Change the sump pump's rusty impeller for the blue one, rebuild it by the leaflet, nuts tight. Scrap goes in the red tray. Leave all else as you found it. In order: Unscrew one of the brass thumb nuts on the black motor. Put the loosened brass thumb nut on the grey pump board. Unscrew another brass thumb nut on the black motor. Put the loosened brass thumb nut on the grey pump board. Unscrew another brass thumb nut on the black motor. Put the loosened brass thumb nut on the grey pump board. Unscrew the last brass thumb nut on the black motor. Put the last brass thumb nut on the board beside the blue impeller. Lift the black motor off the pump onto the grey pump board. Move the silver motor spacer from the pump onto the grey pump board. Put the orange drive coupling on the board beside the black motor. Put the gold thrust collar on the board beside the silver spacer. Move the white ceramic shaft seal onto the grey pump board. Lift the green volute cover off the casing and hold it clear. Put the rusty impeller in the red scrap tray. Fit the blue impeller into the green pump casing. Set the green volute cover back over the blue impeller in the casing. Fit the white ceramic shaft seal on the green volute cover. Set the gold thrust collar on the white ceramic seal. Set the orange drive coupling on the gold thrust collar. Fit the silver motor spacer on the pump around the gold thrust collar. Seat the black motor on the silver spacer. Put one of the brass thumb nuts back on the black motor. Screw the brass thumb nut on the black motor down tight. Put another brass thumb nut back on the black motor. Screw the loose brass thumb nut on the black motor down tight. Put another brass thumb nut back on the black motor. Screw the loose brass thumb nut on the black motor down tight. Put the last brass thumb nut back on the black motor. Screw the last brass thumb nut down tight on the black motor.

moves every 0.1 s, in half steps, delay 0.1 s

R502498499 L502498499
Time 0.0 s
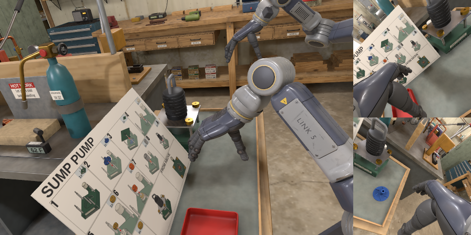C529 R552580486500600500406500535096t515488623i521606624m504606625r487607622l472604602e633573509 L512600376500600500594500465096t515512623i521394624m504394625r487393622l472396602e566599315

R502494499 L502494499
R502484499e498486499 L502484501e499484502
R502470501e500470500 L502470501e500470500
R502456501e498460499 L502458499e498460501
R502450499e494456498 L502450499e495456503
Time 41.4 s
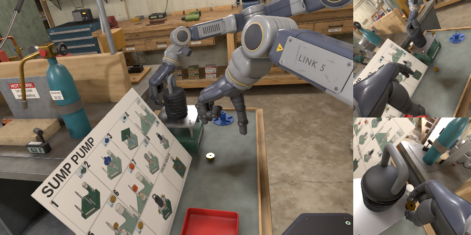C529 R475601464505599489409500459019t515529624i524563625m506564625r490541558l478541553e569549507 L516582381500600500572500431084t515503625i524404626m506404625r490460566l479461559e559542289

R502472507
R499466516500502500500r500501499l500501499
R499486533500506500500e504488507
R498528549500508500500e510512503
R502566552500508500500r500501499e513532497
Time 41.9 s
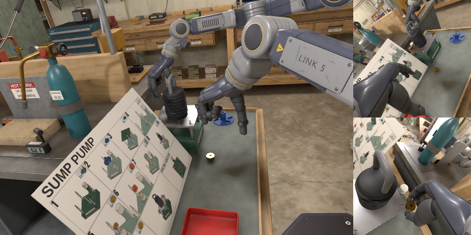C529 R474599471505599489407501463019t515529624i524563625m506564625r490542556l478542551e570548509 L516582381500600500572500431084t515503625i524404626m506404625r490460566l479461559e559542289

R507584548500508500500e516538496
R511586541500510500500
R511586534499510502500
R509580526501508502500
R506568514502506501500
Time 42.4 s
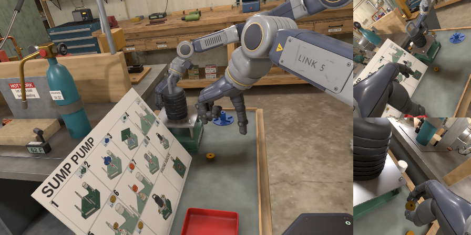C529 R476620481504599488405500470019t515529624i524562625m506564625r490543556l478542551e574557508 L516582381500600500572500431084t515503625i524404626m506404625r490460566l479461559e559542289

R503550505t501515496i498493498
R502532501e493510488
R502518499e493502494
R502508499t501513497
R502506499t501506499i500497499m500496499
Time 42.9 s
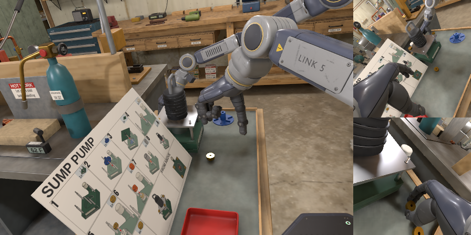C529 R476631482504599489404500472019t515529624i523563625m506564625r490543556l478542551e574563504 L516582381500600500572500431084t515503625i524404626m506404625r490460566l479461559e559542289

Rt500501500i501500500m500499500
R502500499t500499500i500502500m500502500
Rt500498500i499503500m500503500
Rt500497499i499504500m500505500
Rt500495499i500507500m500507500r500499502l500499501
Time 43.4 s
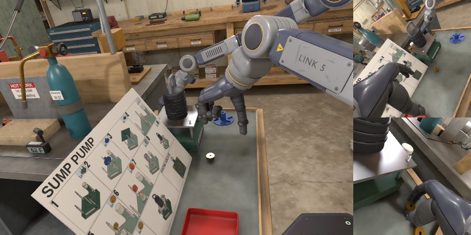C529 R476632482504599489404500472024t515526625i523565625m506565625r490543556l478542551e574563504 L516582381500600500572500431084t515503625i524404626m506404625r490460566l479461559e559542289

R501486498500502500500t500497500m500507500r500497503l501497503
R499460496501504498500m500506500r500498506l500499503
R494436490502510494500m500501500r500499504l501499505
R490422478503520490500m500499500r500500503
R481418464504526487500m500498500r500500502l500500503e459436499
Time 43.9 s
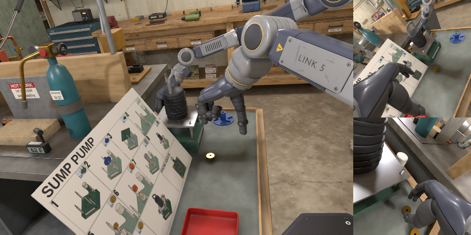C529 R475622481506599489403503478034t515523624i524571625m506573625r490540562l478540556e573559506 L516582381500600500572500431084t515503625i524404626m506404625r490460566l479461559e559542289

R476420454504526485500r500500502l500500502e444430484
R471422448504526485500r500500502e436436467
R472424446504528485500r500500502e437438457
R471434440504528485500r500500502l500499501
R473454426506528485500
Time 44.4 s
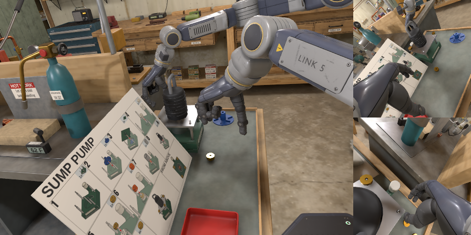C529 R467601468518598491402518504034t515523624i524571625m506571625r490540565l478540559e560542501 L516582381500600500572500431084t515503625i524404626m506404625r490460566l479461559e559542289

R475476414506526487500
R478494409503522488500l501500500
R494502411502514492500e462488423
R520504416
R529504442
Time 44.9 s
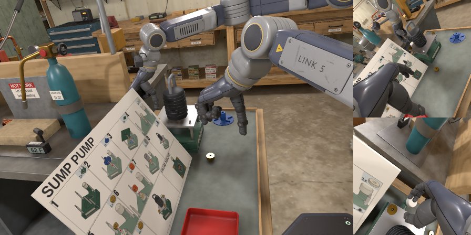C529 R464598441526596490407528523034t515523624i524571625m506571625r490540566l479539559e545534479 L516582381500600500572500431084t515503625i524404626m506404625r490460566l479461559e559542289

R520502474500500500500
hold
hold
hold
R506510508
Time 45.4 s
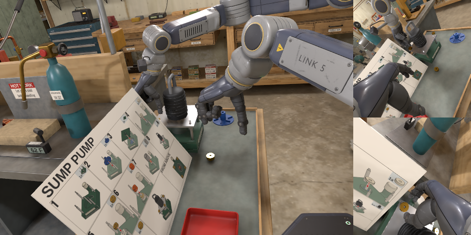C529 R466598438526596490407528523034t515523624i524571625m506571625r490540566l479539559e545534479 L516582381500600500572500431084t515503625i524404626m506404625r490460566l479461559e559542289

R510522515
R512528518
R515524515
R527508501
R534492483
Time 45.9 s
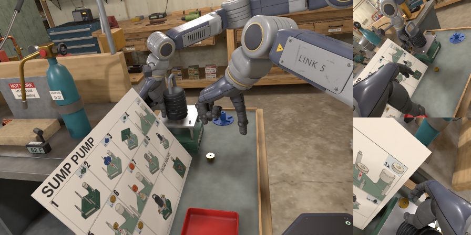C529 R469604441526596490407528523034t515523624i524571625m506572625r490540566l479539559e547538483 L516582381500600500572500431084t515503625i524404626m506404625r490460566l479461559e559542289

R517490449
R493498421t499499500i500497500m500494499e473496434
R463508448t500505499i500494499m500494498e471504419
R441518502t500508499i500496499m500493498r500500498l500500498e480512426
R463516556t500499500i500499500m500499500r499500500l500500501e495510482
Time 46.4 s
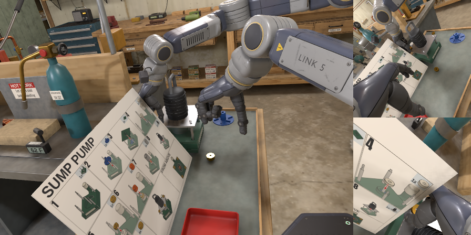C529 R465604431526596491407528523031t515525624i523571625m506572625r490540566l479539559e544537474 L516581381500600500572500431084t515503625i524404626m506404625r490460566l479461559e559542289

R504504582r500500501l500500501
R545490561t494495500i500501500
R574480519t485495501
R550482471t478498501
R502492426t493501500e477494443
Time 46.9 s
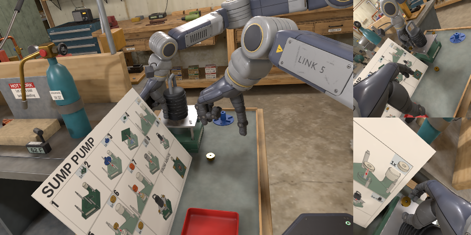C529 R471603439525596490407527524038t517521624i524575626m506573626r490540566l479539560e547538483 L516582381500600500572500431084t515503625i524404626m506404625r490460566l479461559e559542289

R460508443t499502500i500493500e471500419
R439518487t502501500i500494500
R460516547500500500500t502501500i500499500
R502504582
R544490564
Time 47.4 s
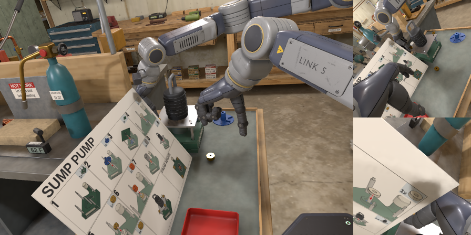C529 R462605435527596490407528523038t523518625i524571625m506572625r490540566l479539560e543538471 L516582380500600500572500431084t515503625i524404626m506404625r490460566l479461559e560542289

R571480522t486506499e527486574
R547482466t489509499e504484516
R506492421t498502500e479496448
R466506436e470506421
R440518485t501499500i500495499e479510421
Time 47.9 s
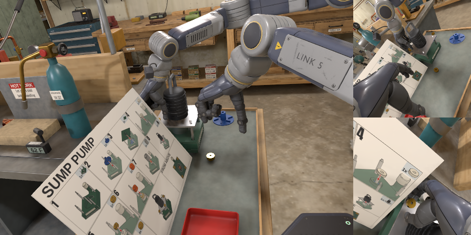C529 R469602433526596490407527524036t514523624i523573626m506575626r490540566l479539560e546537479 L516581382500600500572500430084t515503625i524404626m506404625r490460566l479461559e559542289

R458516546i500499500
R499506583
R539492567
R571482526t486502500
R553480474t486507499e507486525
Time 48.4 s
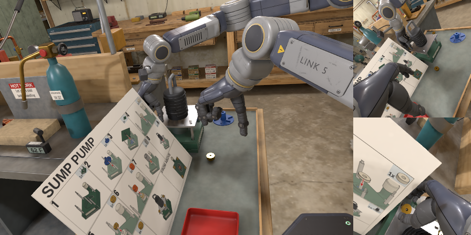C529 R467604440526596490407528523038t521518625i523571625m506572625r490540566l479539560e545539478 L516582380500600500572500431084t515503625i524404626m506404625r490460566l479461559e560542288

R511490424e480486455
R470504431t500501500m500494499e474502424
R441516481i500494499e477514419
R455516541i500499499
R494506579
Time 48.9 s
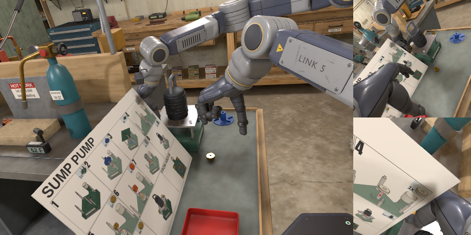C529 R462605432526596490407528523033t515523624i523571625m506571626r490540566l479539560e543538471 L516582380500600500572500431084t515503625i524404626m506404625r490460566l479461559e559542289

R536494571i500501501
R568482532t491503500e528490579
R555480480t488507499e510484532
R517490426t495503499
R474504430t497501500i501496499m500501500
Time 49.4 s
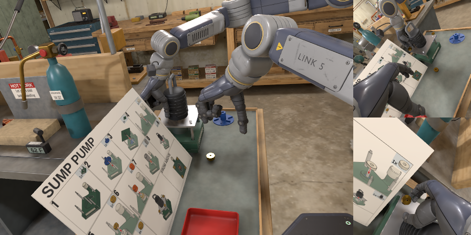C529 R471602438525596490407527524037t517522624i523577627m506571626r490540566l479539560e547537483 L516582382500600500572500430084t515503625i524404626m506404625r490460566l479461559e559542289

R443516473i501493498
R451516532i500498499m500497499
R490508578
R531494573i500501501e523496573
R567482536t489504499e527484580
